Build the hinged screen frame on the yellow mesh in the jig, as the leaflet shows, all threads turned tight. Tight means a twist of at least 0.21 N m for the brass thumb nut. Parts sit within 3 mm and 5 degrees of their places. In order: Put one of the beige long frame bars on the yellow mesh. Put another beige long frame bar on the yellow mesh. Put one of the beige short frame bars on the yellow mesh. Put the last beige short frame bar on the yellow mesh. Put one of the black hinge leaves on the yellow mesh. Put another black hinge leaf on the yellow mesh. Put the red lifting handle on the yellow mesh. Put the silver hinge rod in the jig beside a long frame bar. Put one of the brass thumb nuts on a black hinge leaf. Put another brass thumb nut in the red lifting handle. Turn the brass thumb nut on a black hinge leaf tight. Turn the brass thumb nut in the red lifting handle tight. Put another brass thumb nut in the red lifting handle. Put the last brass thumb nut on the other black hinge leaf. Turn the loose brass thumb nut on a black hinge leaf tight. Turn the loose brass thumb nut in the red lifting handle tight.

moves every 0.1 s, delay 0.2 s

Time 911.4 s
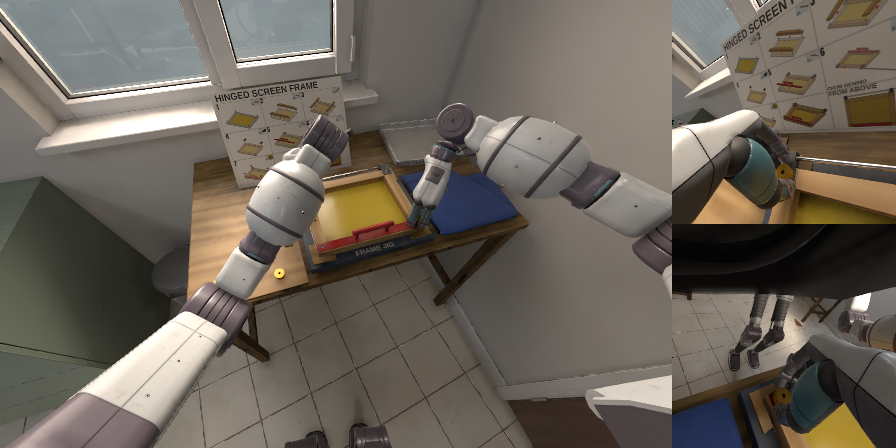C554 R561639358499600500443500418021t522537653i534578655m509578654e640579296 L477639391501600500580499440020t522462653i534422654m509421654e440629285 E492554

Rt500507499i500497500m500496499 L499500500500499501500t500493498i499505499m500505499
Rt500508498i499496499m500495498 L499499500i499505499
Rt500509498i499495499 Lm500504499
R500500500500503500500t501508498m500495498 L500500500500504500500m500503499
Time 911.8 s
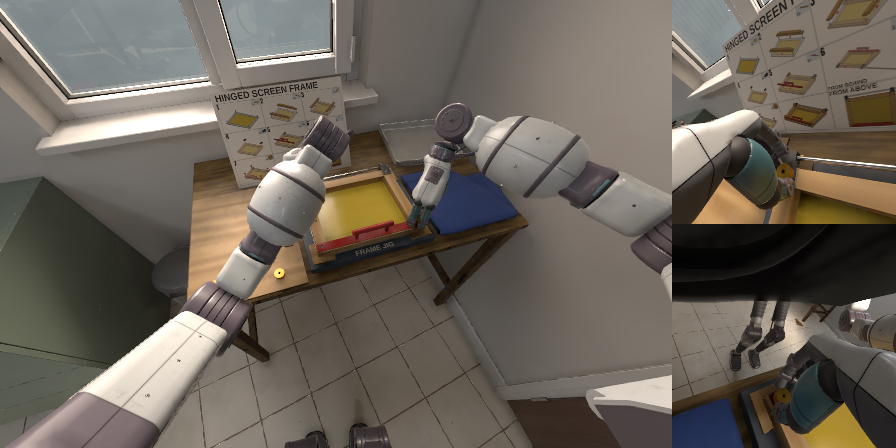C554 R561639358500600500443500418018t522538653i534577654m509577654e640579297 L476639391500600500581500441018t522461652i533423654m509423654e440629285 E492554

R501500500500520500500t501507498i500496499m500495499 L500500500500521500500t500494499i500504499m500502499e474503493
R501500499500539500500i500497499m500496499e526491473 L499500499500538500500i500503499
R501500499500549500500t500506499 L499500499500548499500
R501500499501551500500t501507499 L498500499501550499500t500493498
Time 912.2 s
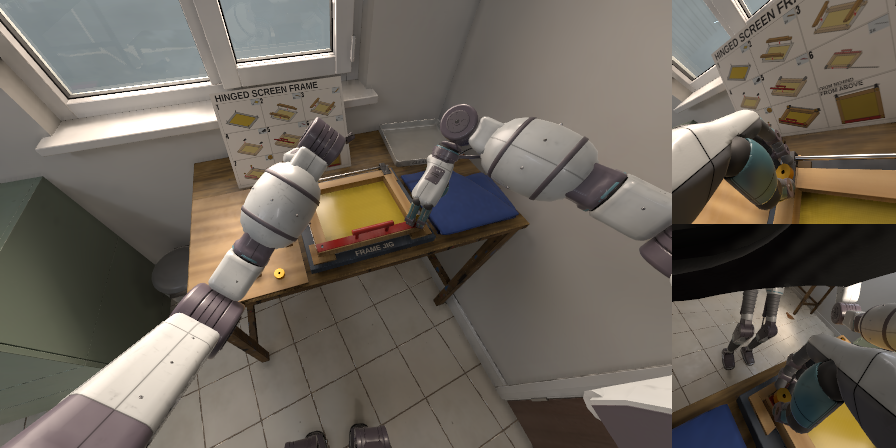C554 R561639358500600500429500430017t521539653i534577654m509577654e642578294 L476639391499600500568500427018t521462653i534423654m509423654e436629284 E492554

R502500499501551501500 L498500499501551499500t500492498i499505499m500504499e446491487
R501500499501549501500t502506499 L498500500500550499500
R501500499501545501500t502504499i499498500 L498500500500545498500
R501500498501540501500t501503499m500497499 L498500500500539498500
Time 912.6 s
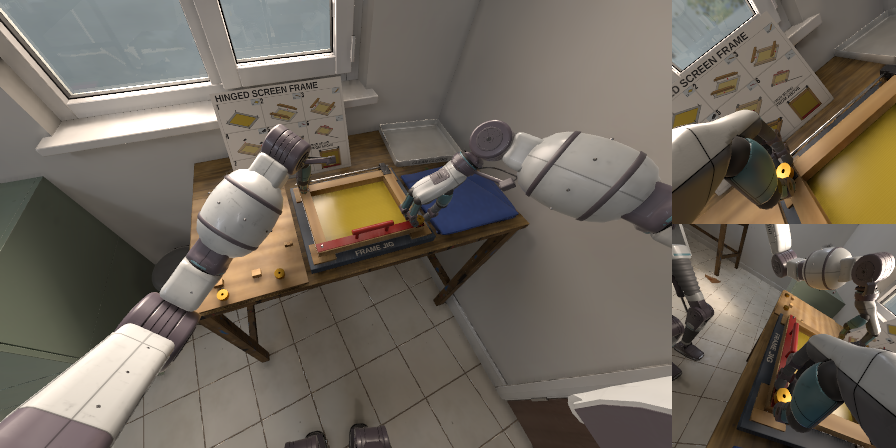C554 R562638358501600500400501495018t521539653i534577654m509577654e655573280 L476639391498600500503500400018t522461653i534423655m509423654e414627279 E492554

R501500498501536501500t501502499i499498500 L498500501500536498500t499494499i499504499m500503499
R500500499501535501500 L499501501500535499500t499495499
R500501499501534500500t501501499m500497499e507499484 L499500500500534499500t499496499m500502499
R500501499501534500500t501502500e503511485 L499500500499533499500t499496499i499503499
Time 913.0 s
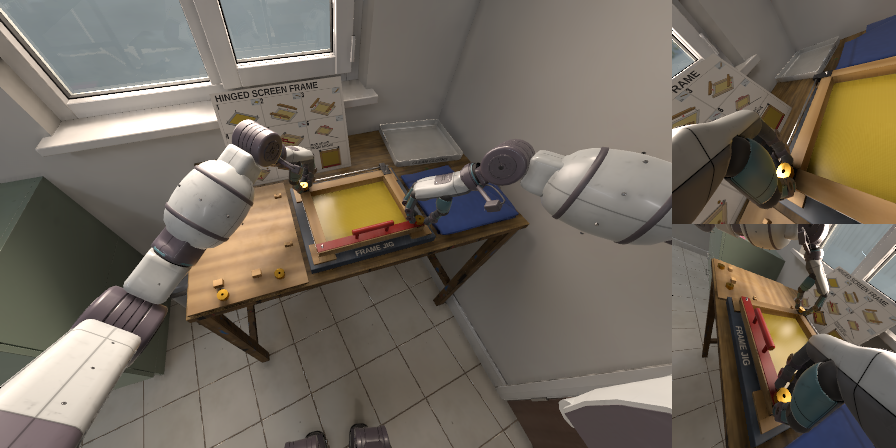C554 R562638358500600499413501549019t521538653i534577655m509577655e662566269 L476639391499600500448500414018t522461653i534423655m509423654e401620280 E492554

R500501499501534500500t501504500m500496499 L499501500499534499500t499497499
R500501499501535500500t501506499i499497499m500495498 L500501500499535499500
R500501499501537499500t501505499 L500500501500537500500i500504499
R499501499501542499500t501503499m500496499 L500500501500541500500t499496499i500505499
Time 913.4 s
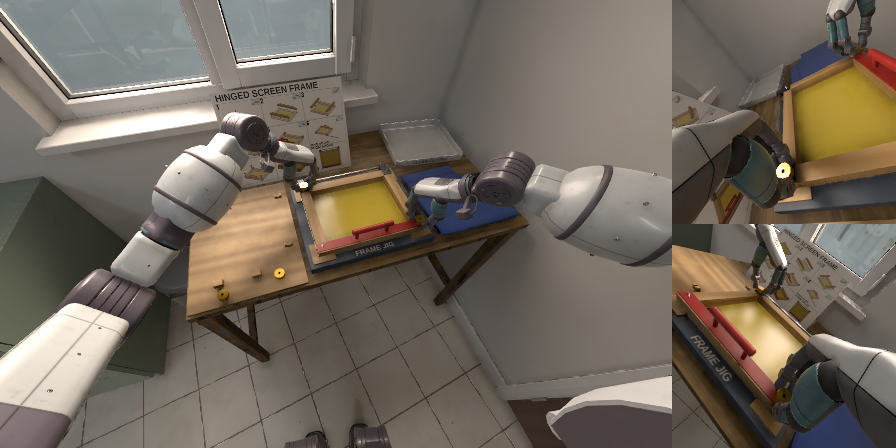C554 R562638358499600499446500584018t522538653i534577655m509577655e664568263 L476639391499600501414500449019t522461653i534422655m509422654e397613285 E492554

R499501499500547499500t500502499i500498499m500498499 L501500501499546500500t500497499i500503499m500502499
R499501499500549499500t500501500i500499500m500499500 L501500501499549500500t500499500i499500500m500501500
R499500499500544498500t500499500i500501500m500501500 L501499501499543500500t501500500i499499500m500499500
R499500499500525498500 L501499501499524501500t500501500i500498500
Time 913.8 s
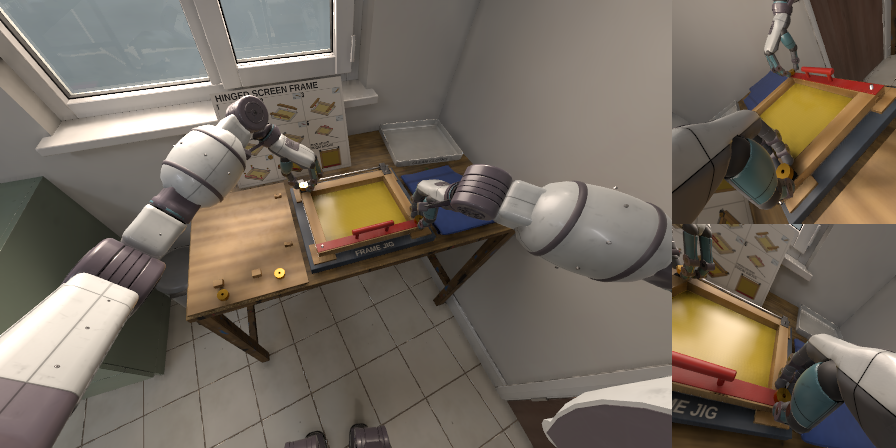C554 R561639358498600500514501599019t522538653i534578655m509577655e656585267 L476639391501600501402500518019t521462653i534423654m509422654e405601300 E492554

R499500499500500498500t500499500i500501500m500501500 L501499500499499501500i500498500m500498500
R500500499500473499500t500499500i500501500m500501500 L500499498499473501500t499501500i500498500m500498500
R501500499500456500500t500496500i500504500m500504500e532452481 L499500497500456500500t500503500i500496500m500496500
R501499499500452501500t500493500i500507500m500508499 L499500498500452500500t500507500i500494500m500494500
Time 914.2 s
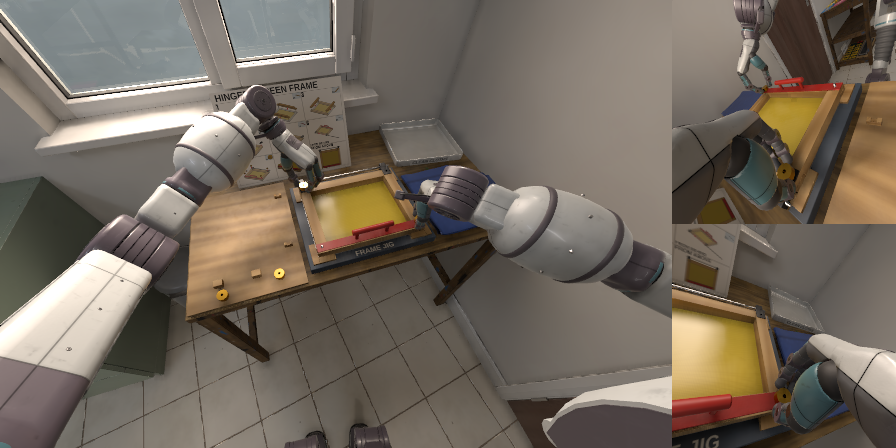C554 R561639357500600499519501598022t522537653i534579655m509579655e654588268 L476639391500600500402500522023t521464653i534420655m509420654e407600301 E492554

R501499499500455501500m500508499 L499500499500455499500t500506500e483530465
R501499501500458502500t500497500m500504500 L500501500501459499500t500503500e497534468
R502500502500462502500m500500501 L501502500501462499500
R502499502500465502500e504481503 L501499500501465500500
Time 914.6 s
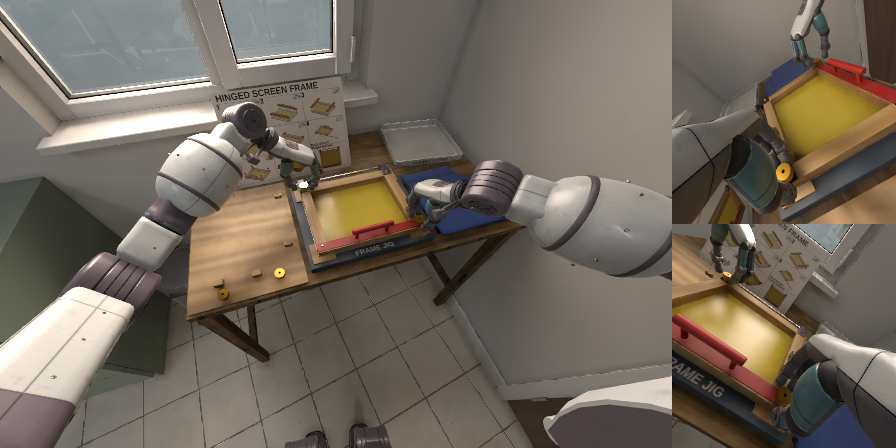C554 R561639357502600500462501593035t522531653i534586655m509587654e662574264 L476639391500600499406499465035t521469653i534414655m509415654e400608291 E492554

R501500500499467501500m500499500 L500499500501466500500
R500499501499467501500 L500500500501467500500
R500500501499466501500 L500501500501467500500
R500499502499466501500 L501500500501466500500
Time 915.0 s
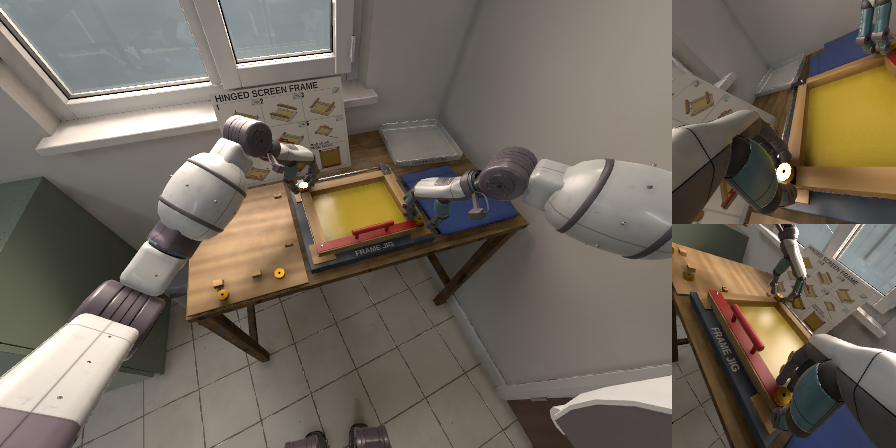C554 R562639358501600500422501563035t522530653i534586655m509586655e664566265 L476639391500600500435500424035t521469653i534414655m509414654e400618282 E492554

R500499502499464501500 L502500500500463500500
R499500501499459501500 L502500500500459501500
R499500501499454501500t500501500i500497500m500498500 L502500500500455501500t500498500i500502500m500502500
R499500501499449500500t500504500i500494500m500495500e470521540 L502500500500449501500t500495500i500505500m500505500
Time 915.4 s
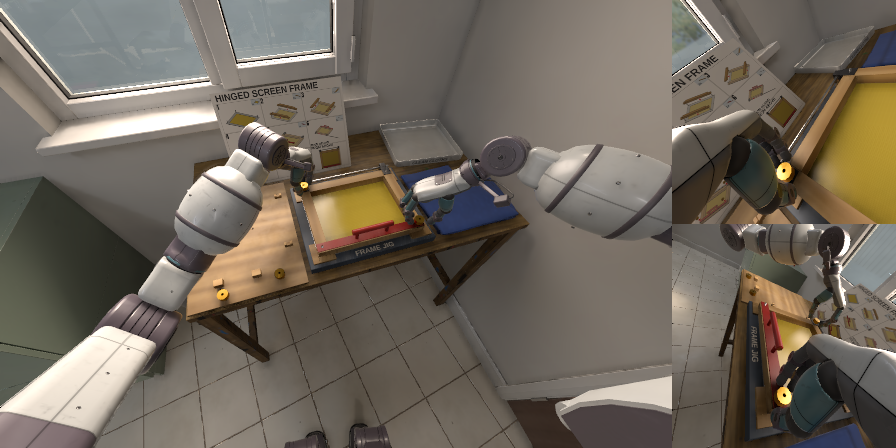C554 R562638358500600501401500517035t522530653i534586655m509586655e660570270 L476639391501600499481500402035t521469653i534414655m509414654e406625278 E492554

R499500502499445500500m500495500 L502500501500445501500i500505500
R498500502499443499500t500504500i500494500m500495500 L502500501500443502500t500496500i500505500m500505500
R498500501499448499500t500503500m500495500e463510543 L502500500500448502500t500497500i500505500m500504500
R498499501499467498500t500503500m500500499 L502499499500467502500t500497500i500503500
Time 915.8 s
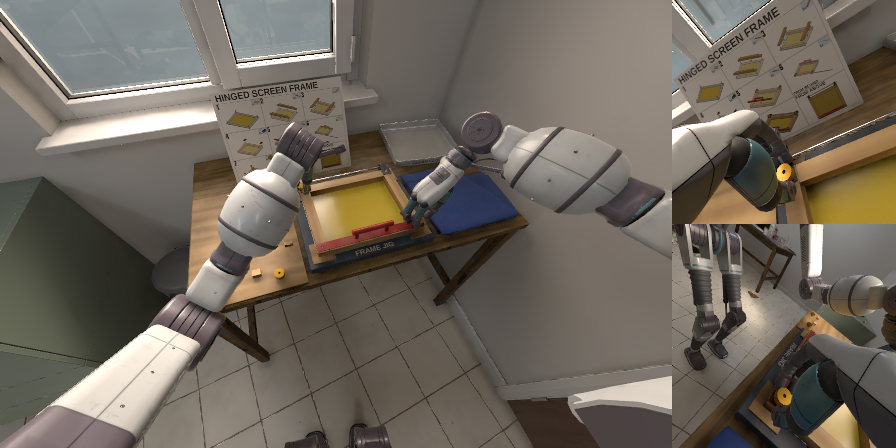C554 R562638358499600501416500446027t522534653i534581655m509581655e649578285 L476639391502600500552499414026t521465653i534419655m509419654e426631279 E492554

Rt500503501m500501500 Lt500498500i500501500m500500499
Rt500501500i499497499m500498499 Lt501492497i499503498m500503498
Rt500505498i499494498m500495499 Lt502485495i499507497m499506497
Rt500506498 Lt501487496
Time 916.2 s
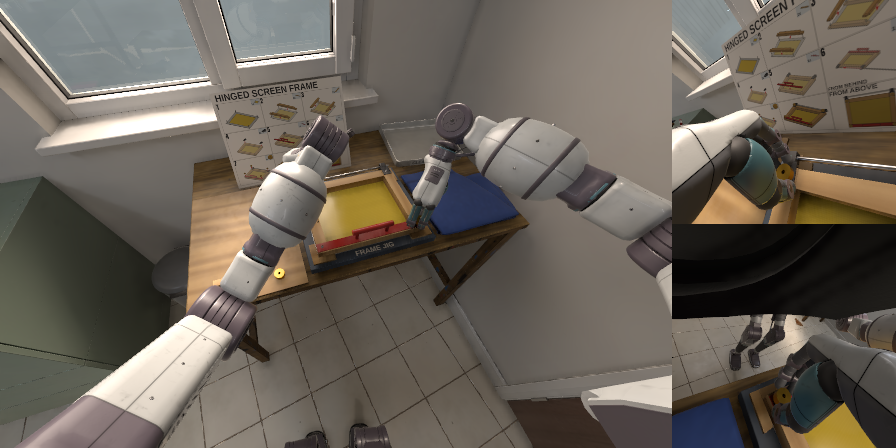C554 R561639358500600501443500418023t522536654i534579655m509580654e640581296 L477639391501600500580500441022t521464653i534422655m509421654e442630284 E492554

Rt500504498i500497499 Lt501486496i499508498m499506498
R500499500t501505498i499496499 Lt501484496i498509498m500507498
Rt501507498m500497499 Lt501483495
Rt501508498i499495499 Lt501482495i499510497m500508497
Rt501509498m499496499 L499498500t501484495i499509497m500507497
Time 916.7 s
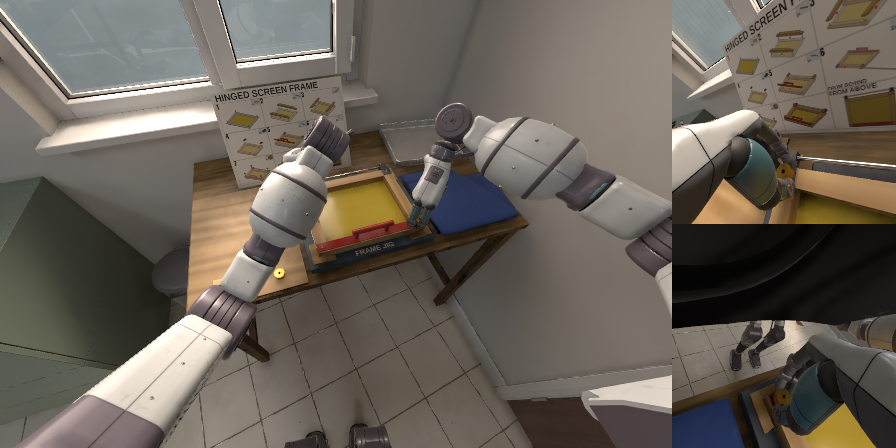C554 R561639358500600500443500418019t521537652i534577655m509577654e639581296 L476639391500600500580500441018t521462652i534423654m509423653e442630284 E492554

Lt501485496i499508498m500507498
Ri499494498 Lt501487496m500506498
Lt501487497i499507498m500505499
Ri499495499 Lt501489497i499506498
R500499500500512500500t501508499 L500499500500512500500t500490498i499505499m499504499e484501497
R501499499500532500500 L499499500500532500500t500491498m499503499
R501499498500546500500t501507499 L499499499500546500500t500492498i499504499
R501500498501550500500e534486460 L499499498500550499500t500492498m500502499e445499484
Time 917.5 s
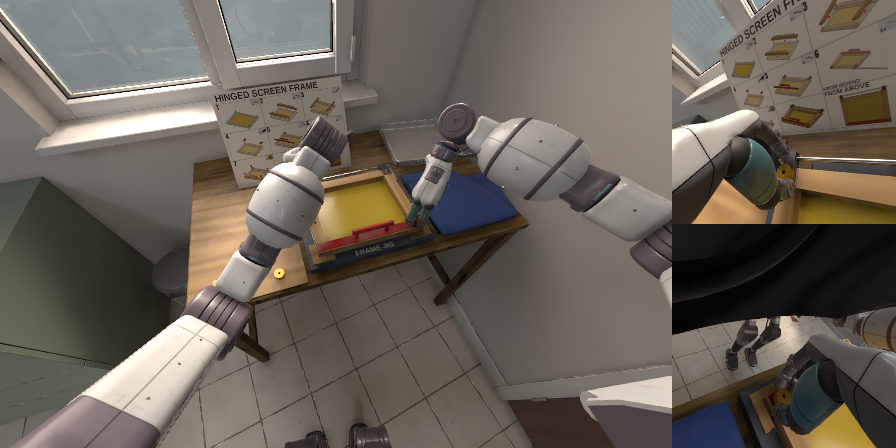C554 R561638358500600500433500425019t521537653i534577655m508577654e640581295 L476639391500600500573500431019t521463653i534423655m509423654e440630283 E492554

R501500499501551501500 L499500499500551499500t500494498m500501499
R501500499501551501500t502506499i500497499 L498500499500551499500i500503499
R501500499501547501500t502504499m500497499 L498500499501547498500
R501500499501542501500m500498499 L498500500500542498500t500493498i500504498m500502499
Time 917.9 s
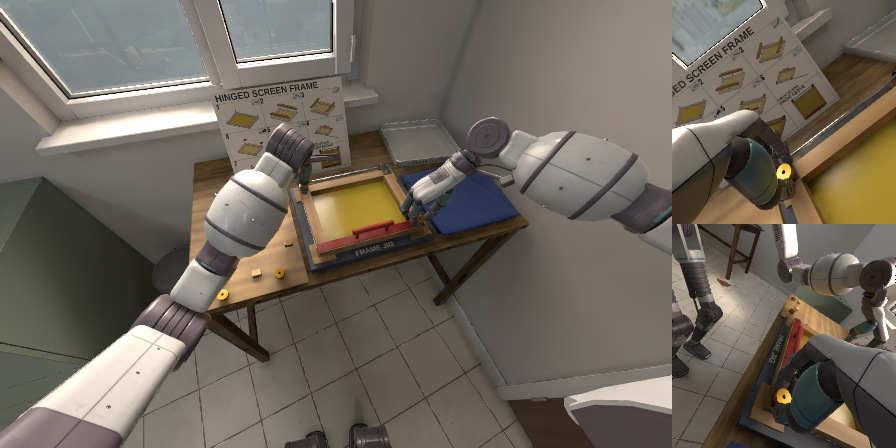C554 R562638359501600500401501488019t521537653i534576655m508577654e653576281 L476639391498600500510500400020t522463653i533423655m509423654e419629279 E492554

R501500498501539501500t501502499i499497499 L499500500500539498500t500490498i499507498m500504499
R501500498501537501500t501503499 L500500500500536498500
R500500498501535501500t501504499e509494483 L500500500500534499500t500489498i498508498m500504499
R500500499501533500500t501506499i499496499m500495499e504509484 L500500500500534499500t500489497i498509497m500505498
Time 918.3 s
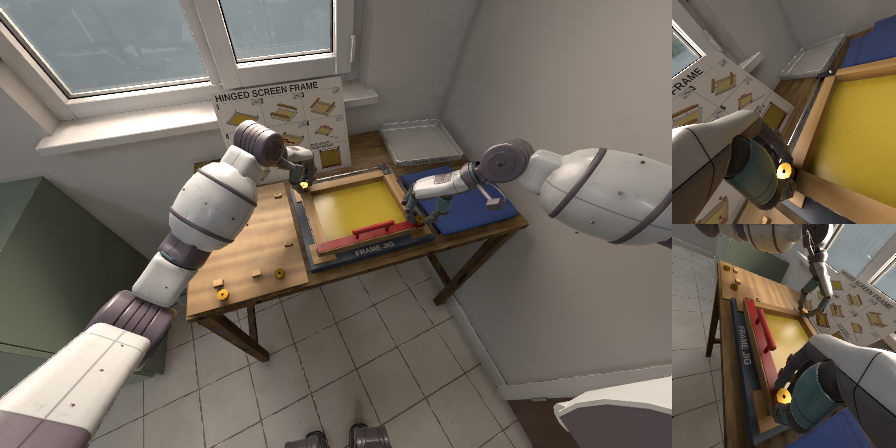C554 R562638358501600499411501546020t521537653i534577655m508578654e661569268 L476639391499600500451500413019t522461652i534422655m509423654e404623278 E492554

R500501499501534500500t502508498i499495499m500494498 L500500500499534499500t499491498i499509498m500504499
R501501499501535499500 L500500500499535499500t499492498i499507498m500503499
R501500499501536499500 L500500499499536500500t500493498
R500501499501540499500t500505499 L501500499499540500500t500495498i499506498m500502499
